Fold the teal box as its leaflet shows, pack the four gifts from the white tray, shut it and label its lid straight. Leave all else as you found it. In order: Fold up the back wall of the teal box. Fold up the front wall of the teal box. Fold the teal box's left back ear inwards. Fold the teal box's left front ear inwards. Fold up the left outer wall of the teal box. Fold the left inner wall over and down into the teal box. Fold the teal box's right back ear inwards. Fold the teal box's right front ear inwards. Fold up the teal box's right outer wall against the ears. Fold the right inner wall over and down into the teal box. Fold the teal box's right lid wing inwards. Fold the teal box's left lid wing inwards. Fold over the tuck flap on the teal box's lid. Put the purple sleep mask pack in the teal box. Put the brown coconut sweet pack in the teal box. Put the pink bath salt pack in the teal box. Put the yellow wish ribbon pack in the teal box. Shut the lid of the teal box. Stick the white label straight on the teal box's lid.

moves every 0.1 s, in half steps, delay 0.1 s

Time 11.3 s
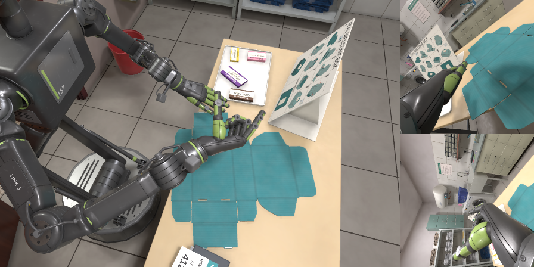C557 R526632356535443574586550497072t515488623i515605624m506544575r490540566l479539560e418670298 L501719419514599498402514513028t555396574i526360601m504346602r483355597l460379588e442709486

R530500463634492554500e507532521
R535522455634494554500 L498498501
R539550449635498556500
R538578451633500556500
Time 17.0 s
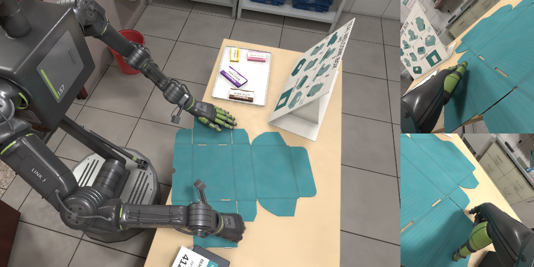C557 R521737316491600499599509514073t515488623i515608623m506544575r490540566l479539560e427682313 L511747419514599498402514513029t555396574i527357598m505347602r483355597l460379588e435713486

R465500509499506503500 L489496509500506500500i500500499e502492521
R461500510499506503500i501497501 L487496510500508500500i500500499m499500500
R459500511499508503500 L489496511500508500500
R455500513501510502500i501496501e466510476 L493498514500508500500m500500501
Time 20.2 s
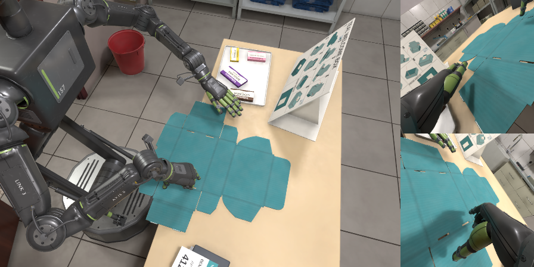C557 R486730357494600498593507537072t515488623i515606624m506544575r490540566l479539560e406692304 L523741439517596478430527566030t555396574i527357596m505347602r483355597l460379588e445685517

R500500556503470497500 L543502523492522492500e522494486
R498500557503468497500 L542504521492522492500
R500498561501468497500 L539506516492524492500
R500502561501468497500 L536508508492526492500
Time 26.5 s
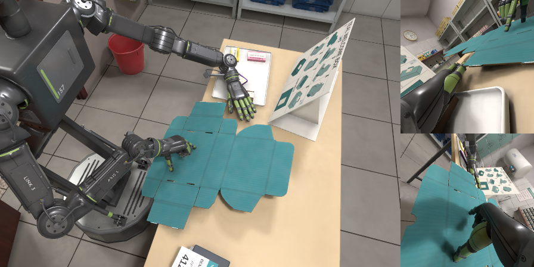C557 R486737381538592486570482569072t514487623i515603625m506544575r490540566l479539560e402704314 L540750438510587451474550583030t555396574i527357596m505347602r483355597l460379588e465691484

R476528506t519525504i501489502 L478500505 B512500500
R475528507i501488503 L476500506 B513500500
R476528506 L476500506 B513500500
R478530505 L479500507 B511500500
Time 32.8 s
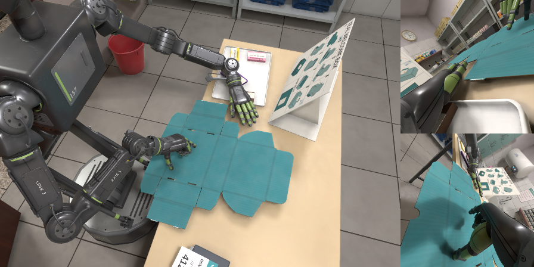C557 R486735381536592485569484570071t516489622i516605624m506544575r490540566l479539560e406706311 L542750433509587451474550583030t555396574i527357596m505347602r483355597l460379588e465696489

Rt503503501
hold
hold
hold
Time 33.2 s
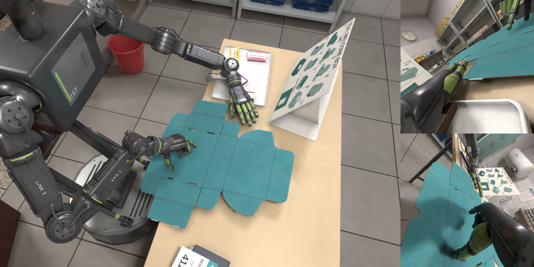C557 R486735381537592485569484570070t517490623i516605624m506544575r490540566l479539560e406706311 L542750433509587451474550583030t555396574i527357596m505347602r483355597l460379588e465696489

hold
Rt502502500
hold
hold
hold
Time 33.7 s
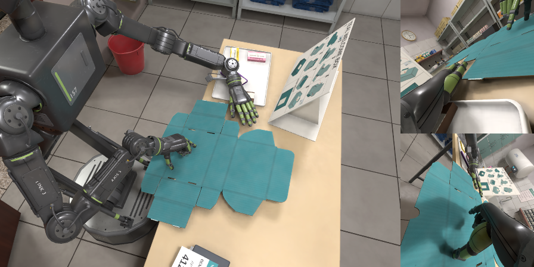C557 R486735381537592485569484570069t517491623i516605624m506544575r490540566l479539560e406706311 L542750433509587451474550583030t555396574i527357596m505347602r483355597l460379588e465696489

hold
Rt501501500
hold
hold
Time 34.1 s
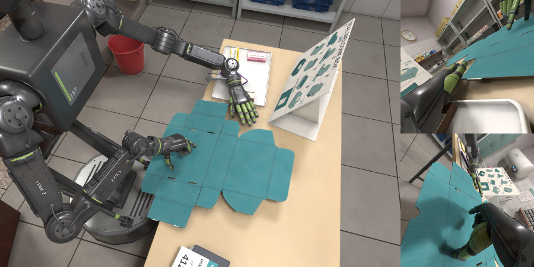C557 R486735381537592485569484570069t517491622i516605624m506544575r490540566l479539560e406706311 L542750433509587451474550583030t555396574i527357596m505347602r483355597l460379588e465696489

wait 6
Rt500501500
hold
hold
hold
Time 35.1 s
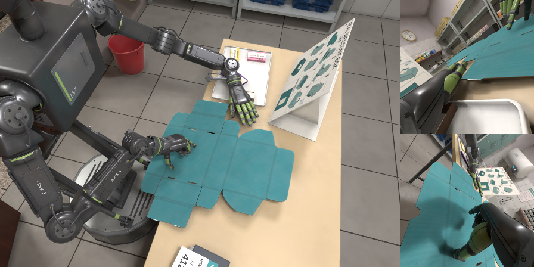C557 R486735381537592485569484570068t517491622i516605624m506544575r490540566l479539560e406706311 L542750433509587451474550583030t555396574i527357596m505347602r483355597l460379588e465696489

hold
R504500498505502511500 L500496504503500501500
R506500499510502524500 L501496508504502500500
R508498499512504528500 L502494510507502501500
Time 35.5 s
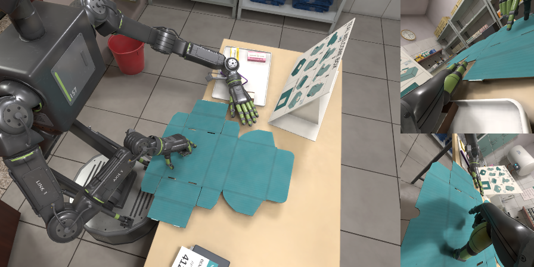C557 R486735381528595488571488569069t516491622i516605624m506544575r490540566l479539560e409705312 L542750434509587452474549584030t555396574i527357596m505347602r483355597l460379588e466696490

R506500499513504529500 L501496508507502501500
R507498501513504529500 L501494508505502502500
R505496502512502528500 L499494509505502502500
R503496501509502522500t499497501 L499494509506502499500
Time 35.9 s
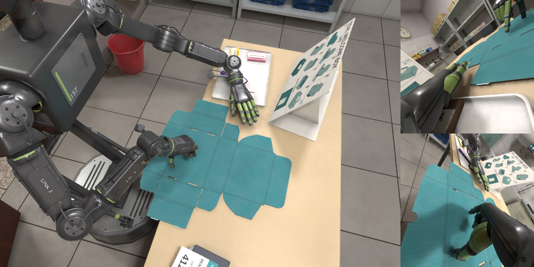C557 R487736382506600495575499567068t517492622i516605624m506544575r490540566l479539560e416702313 L543750436507590456475544586030t555396574i527357596m505347602r483355597l460379588e467694490

R502498499506502515500t498496501 L499494509506502499500
R502502499503502507500 L501494508505502502500
R499504498 L501494508505502502500
R496516500500500500500 L501494508507502501500
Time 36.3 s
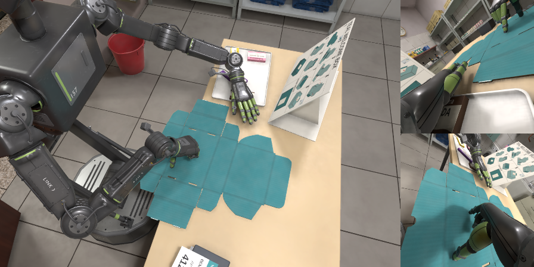C557 R488736382499600498575502566072t515488623i516605624m506544575r490540566l479539560e418701313 L543749438505591460476540588030t555396574i527357596m505347602r483355597l460379588e468692491

R491526499 L499494509507502501500
R491524499
hold
hold
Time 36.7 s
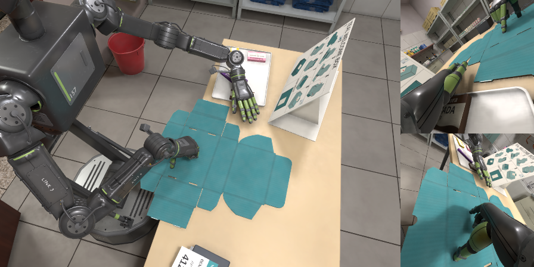C557 R487737383500600499575500566073t514488623i514607623m506544575r490540566l479539560e417702314 L543749439504593462477538590030t555396574i527357596m505347602r483355597l460379588e469691491

hold
Rt502500500
Ri502498501 L500498500
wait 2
R490522498493500494500t502501501i503498501
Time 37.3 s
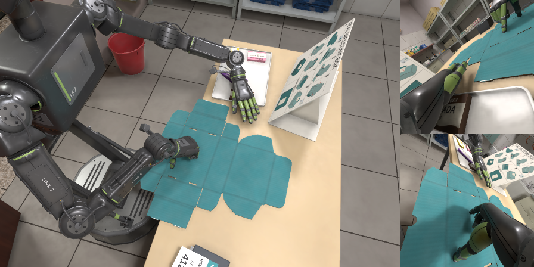C557 R488737383501600499575500566073t514487622i514606623m506544575r490540566l479539560e417702313 L543749439504593462477538590030t555396574i527357596m505347602r483355597l460379588e469691491

R489522500490500482500
R487522501490500476500
R487524501492500475500t503504501
R489524500493500473500
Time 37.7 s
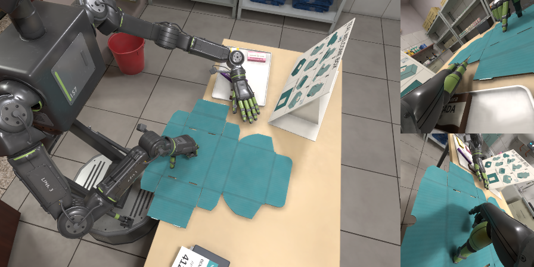C557 R488737383515599493575493565074t514485622i515604624m506544575r490540566l479539560e413705314 L543749440504593462476538590030t555396574i527357596m505347602r483355597l460379588e469691491

R489526500493498473500t504506502
R489526500495498472500t505506503i503502499
R491526499495498472500t506507503
R495528498497498482500t507508504i504501500
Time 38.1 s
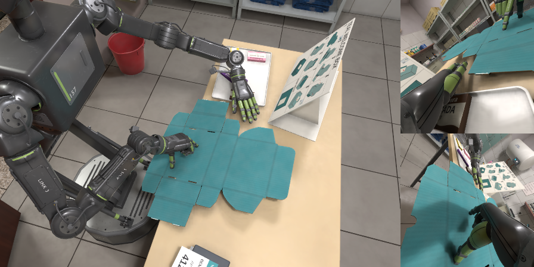C557 R487737384534593488573482566075t512484621i514604624m506544575r490540566l479539560e405709315 L543749439505593462477538590030t555396574i527357596m505347602r483355597l460379588e469691491

Rt508510504i504499501
Rt509511504i504496502
Rt510511504i504494502
Rt511512504i504493502
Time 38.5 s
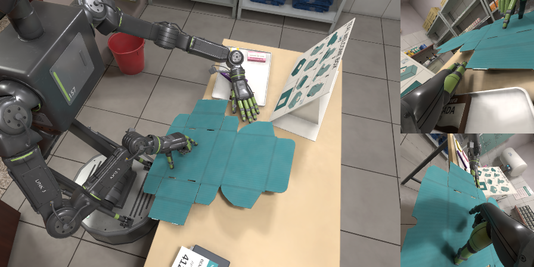C557 R487737384539591486572479566076t511484621i515605624m506544575r490540566l479539560e404709315 L543748439505593462477538590030t555396574i527357596m505347602r483355597l460379588e469691491

Rt511513505i504492503
Rt512514505i504491503 L502500495
Rt512515505i504490503 L509502459498500501500
Rt512516505i503490503 L515504418496502500500
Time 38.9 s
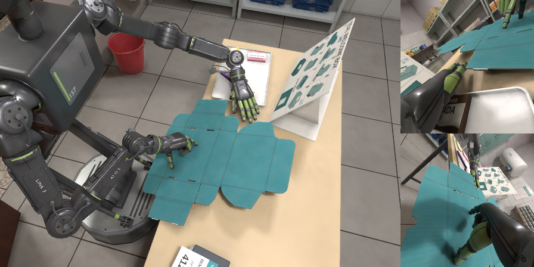C557 R487737384540591486572479566075t512484621i515604624m506544575r490540566l479539560e404709315 L543749439505592462476538590030t555396574i527357596m505347602r483355597l460379588e470691489

Rt512517506i503489503 L514506396495502498500
Rt513518506i503489503 L508504397492500497500
Rt513519506i503488503 L488506401486500497500
Rt513519506 L473504407482500494500
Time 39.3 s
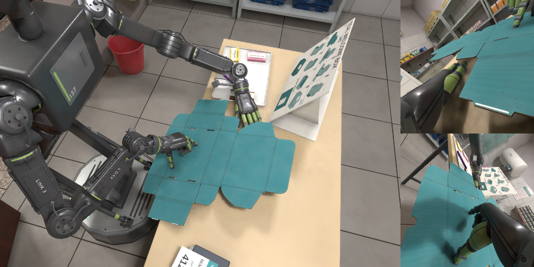C557 R487737384540591486571479567075t513484621i516603624m506544575r490540566l479539560e404709315 L545750417505590457478543587030t555396574i527357596m505347602r483355597l460379588e472694476

R500528496505500511500t513520506 L477502440488500497500e482522493
R502528495508502523500t513521506 L489498479
R505528496510502528500t514520505i502488503 L496496500
R503528497510500528500t514521505 L496496502i500501501
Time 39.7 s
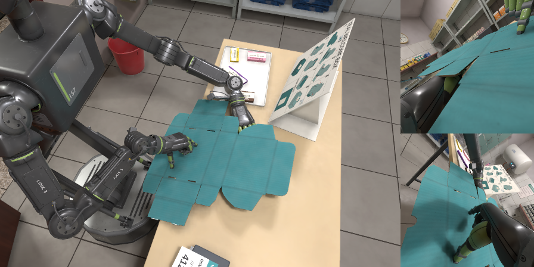C557 R487737384530595489574484566073t514486622i516603624m506544575r490540566l479539560e409707314 L541750406507587451479550584030t555396574i527357596m505347602r483355597l460379588e470697475

R503528497509500531500 L496494502i500501502
R501530497507502532500 L496492500
R501530497505504533500i501487503 L496492502
R500532496503504533500t506513502 L496492500i500499499
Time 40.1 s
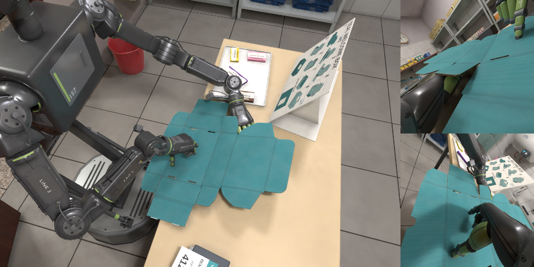C557 R487736384513599497575492566064t522495625i516603625m506544575r490540566l479539560e415704314 L540749406507587451478549584029t554396575i526358598m505347602r483355597l460379588e469698477

R498534494500502526500t502507501 L496488500t502500499i500499498
R494534496494502518500t498501500i501490502 L495480498t503500498
R491534495489502511500t496497500i501490502 L492476497499502498500t504500497
R491536495486502508500t494494499 L489474496502506499500
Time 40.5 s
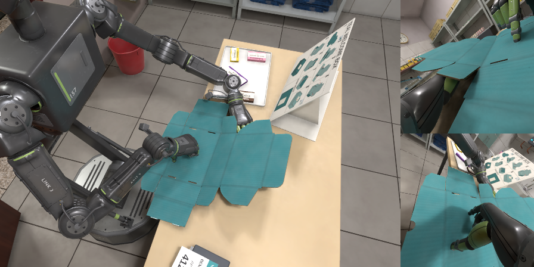C557 R488736384504600502575495566055t525502626i516601625m506544575r490540566l479539560e416703314 L539748407507587451479549584030t554397576i527357597m505347602r483355597l460379588e468698479

R489536496479500502500t492489498 L482470494509512501500t504499496
R488536498471500497500t491488497 L478468494513518501500
R487536499467502494500t492489496 L473470494517522499500t505500496
R486534497466502493500t493491497 L472474495519524498500t505500497
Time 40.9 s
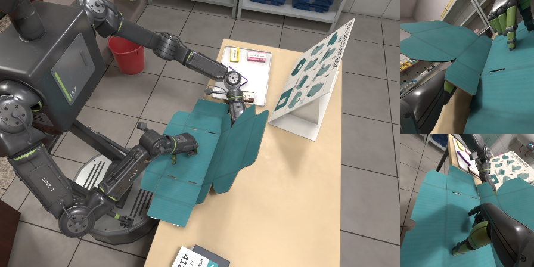C557 R488736385512599493575496566064t518493625i514599625m506544575r490540566l479539560e416704316 L536743406502590457487543589029t553395574i527357596m505347602r483355597l460379588e470695482

R485534496465500489500t494491497 L471480493519524498500t506501498
R487532495466500486500i503493502 L471484488516524497500t506502499
R489530494468502487500t500497499 L472490486515522496500
R491528495468502487500i505492502 L474494485514520496500t505502500
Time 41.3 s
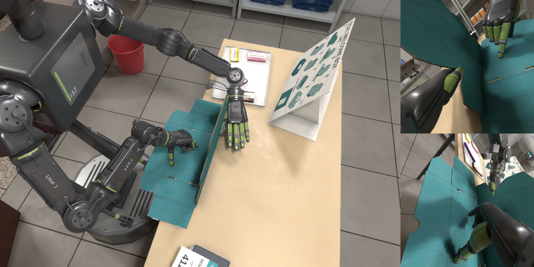C557 R487737386527593474575497566072t511485622i513599625m506544575r490540566l479539560e415707319 L530739405497595468503532595029t555395573i527357596m505347602r483355597l460379587e473691482

R492528497468502487500t502499500e504508520 L473498483512518497500t505502500
R491528495467502488500t503500500 L475498482509516496500t504502501
R491526495467502488500t504501500i506492502 L473502483507512497500t505503500
R491526495468502487500t505501501i507492503 L471504484507510497500t506503501
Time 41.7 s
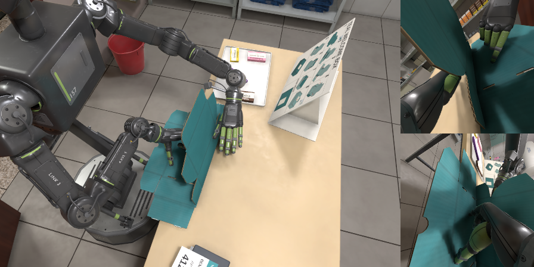C557 R486738386541581458575497566072t511485622i512599625m506544575r490540566l479539560e415709323 L526738402496597476515525596028t553395573i527357596m505347602r483355597l460379587e475689480

R491526495468502487500t505502501 L471506484507510495500t508504501
R491526495468502487500t506502501i508492502 L474506485505508496500t506503501
R491524495471502488500t507502501i509492502 L477508488505506496500t506503500
R491524495476502491500t507503501i509493502 L483508490505506496500t505502500l500497496e502496504
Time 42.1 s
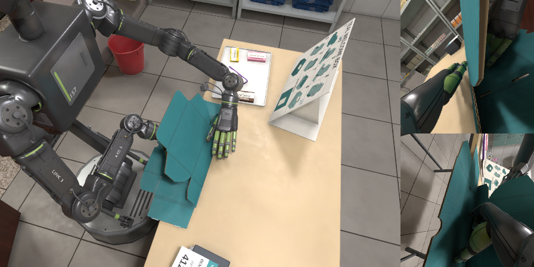C557 R486738386552564444575498567071t512486622i513600625m506544575r490540566l479539560e415711327 L521739399497598479520521596030t555396574i527357596m505347602r483355597l460378587e474690480

R494524496480502493500t507503501i509492502 L486508493504504494500t507503500
R493522494481502497500t508504501i510492502 L489508496504504494500t508503500
R493522494487502499500i510492503 L490514498504502494500t506503501l499499498
R494522496489502500500t509504501i511490503 L489520500503502492500t506503501
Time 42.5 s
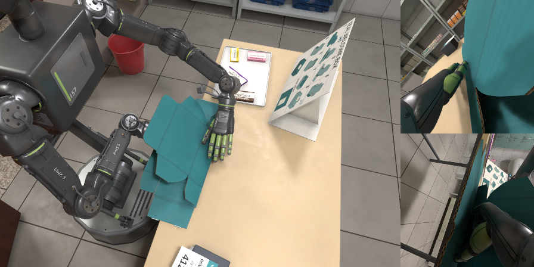C557 R486738386557552436575499566070t513487622i513601624m506544575r490540566l479539560e414712329 L519740398499598481523518596030t557396573i527357596m505347602r483355597l461377586e474689481

R494522496490502502500t510505501 L487526501502500490500t503502502
Rt511505502 L488530503l500497497
R496520495496500506500t511504501i511490503 L490528502504502494500
R496520495496500506500t511503501 L492522501506502493500t507506505l500498498
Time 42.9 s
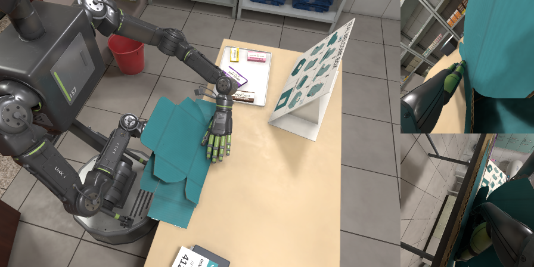C557 R486738386559548434575499566069t513488622i514600625m506544575r490540566l479539560e415712330 L518742398502598480522519596026t553393570i527357596m505347602r483355597l460377586e473691482

Ri511491503 Lt508507507l500500499
R493522494 Lt509508507
Rt509503501 Lt508507508
L494522502t509508508l500499499
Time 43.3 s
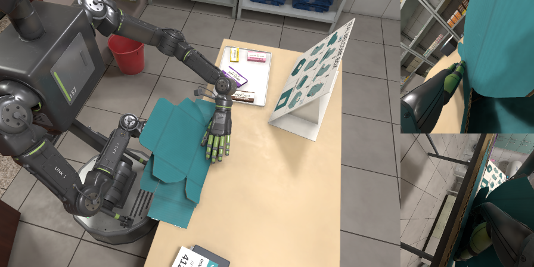C557 R486738386559547434575499566069t514488622i515601625m506544575r490540566l479539560e415712330 L518743398502598479522520595027t552393571i527357596m505347602r483355597l461378587e473691482

Rt508503500i511490502 L493528503t508507508l499498498
L493534505t509509508
L492538506t510510509l499499498
Rt505503501 L490540507t508510510
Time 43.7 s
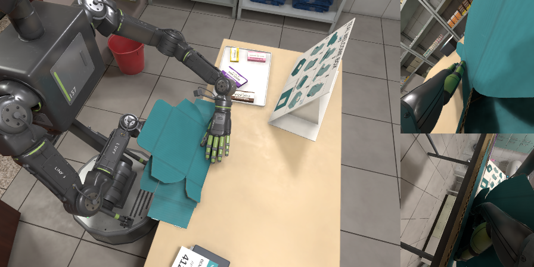C557 R486738386559547434575499566069t513489622i515601624m506544575r490540566l479539560e414712330 L517744398502598478522521595026t552393570i527357596m505347602r483355597l460377586e472692482

Rt503503500i512490503l500500499 L488544507t509510510
Rt506503500 L490544507t513512511
Rt504503501 L492542506t512511512l500498498
Rt503503501 Lt512513513
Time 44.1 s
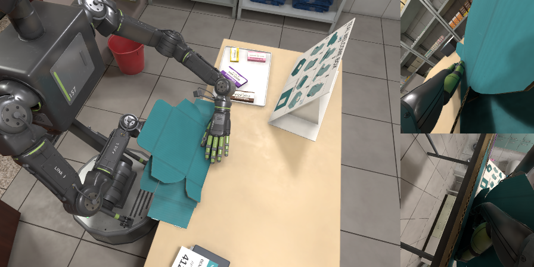C557 R485738386559547434575498566068t513489622i515601625m506544575r490540566l478539559e414712330 L517745398500597477521523595025t550392569i527357596m505347602r483355597l460379587e471693482

Rt508502501l501501500 Lt513515515
Rt506502501i512490503 Lt517516514l500498498
Lt519516514
L491542508514504487500t520515511
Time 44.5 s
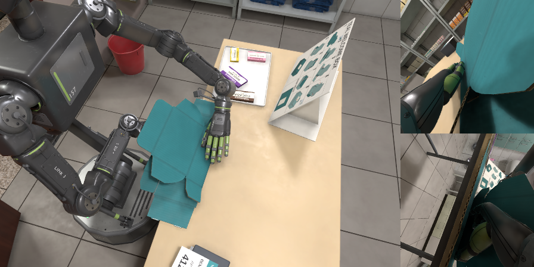C557 R485738386559547434575498566068t513490622i515601625m506544575r490540566l479540559e414712330 L517745398500597477521523595026t548393571i527357596m505347602r483355597l460377585e472693482

Lt519516511
Rl500499500 Lt519517512
Lt521517511
Rl500499501 L489542509514504487500t521517510
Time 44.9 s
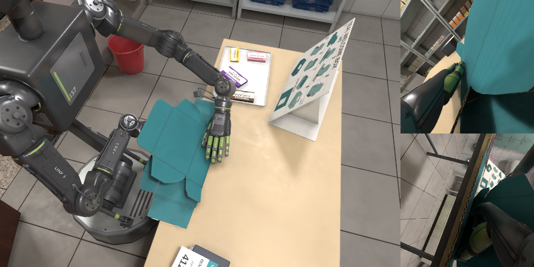C557 R485738386559547434575498566067t513490622i515601625m506544575r490540566l479539559e414712330 L517745398500597477521523595027t549393572i527357596m505347602r483355597l460376585e472693482

hold
Lt519517511
Lt519517511
Lt519518512
Rl500501500 L485544511513508486500t517517512
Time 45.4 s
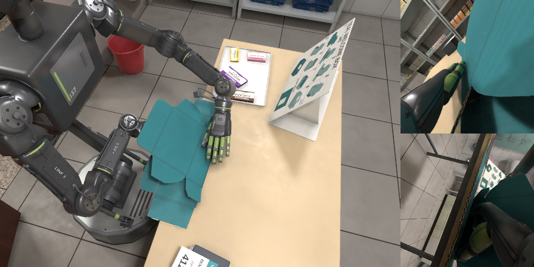C557 R485738386559547434575498566067t513490622i515601625m506544575r490540566l479539560e414712330 L517745398500597477519523595027t551394572i527357596m505347602r483355597l460376585e471693482

Lt517518512
Lt517518512
hold
Rl500500499 L485546511t517517512
L485548511515508485500
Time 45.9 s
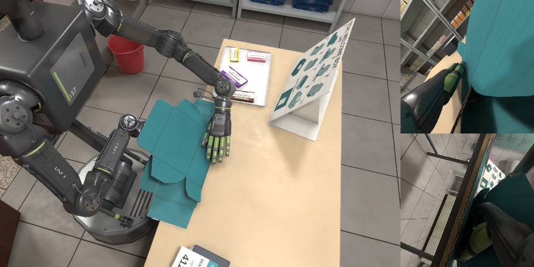C557 R485738386559547434575498566067t513490622i515601625m506544575r490540566l479539560e414712330 L517744398501597476519523595027t551394573i527357596m505347602r483355597l460376585e471693482

L483550512
Rl501500500 L483552512
L483554512517506484500
L483556512516506482500
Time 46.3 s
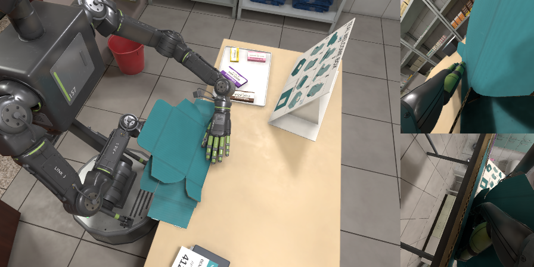C557 R485738386559547434575498566067t513490622i515601625m506544575r490540566l479539559e414712330 L517745398501597475519524595027t550394573i527357596m505347602r483355597l460376585e471693483

hold
Rl500499500 L485556511t519517512
hold
L485554511t520519513
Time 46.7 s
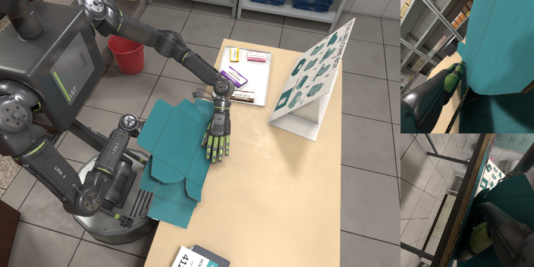C557 R485738386559547434575498566067t513490622i515601625m506544575r490540566l479539559e414712330 L517745398502597475519525595026t550392570i527357596m505347602r483355597l460376585e471694483

Lt519520515
Lt518520516
Lt519520516
L484550509t520521516
Lt521521516
Rl500501501
hold
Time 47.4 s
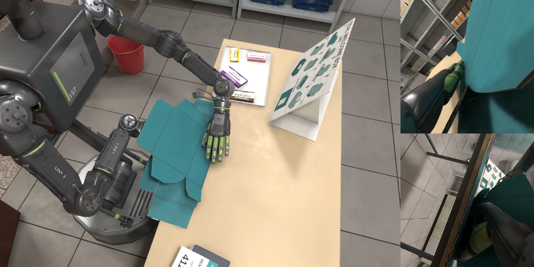C557 R485738386559547434575498566067t513490622i515601625m506544575r490540566l479539560e414712330 L517745398502597475519524595025t549392570i527357596m505347602r483355597l460376585e470694483

L484552509518508481500t521522516
hold
L482554510t522522516
L482556510519506483500t521521516
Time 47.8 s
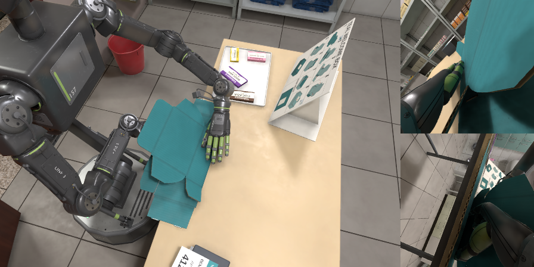C557 R485738386559547434575498566067t513490622i515601625m506544575r490540566l479539560e414712330 L517746398503597475520524595025t549391569i527357596m505347602r483355597l460376585e470694483

hold
Rl500500499
L482558510
Lt522521516
L482558510t522522516
